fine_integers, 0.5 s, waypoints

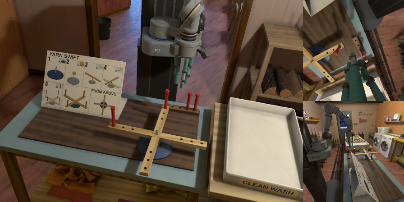R 421 75 189, 1 -1 -100, -100 -4 -1, 29. Base. Camera 1429 -83 820, -81 3 -59, 0 100 6
42117,7465,18899,-22611,21734,-245,2895,0,0,0

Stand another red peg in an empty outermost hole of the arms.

39150,12450,12643,-22626,21737,-6,2896,-3,-3,-1
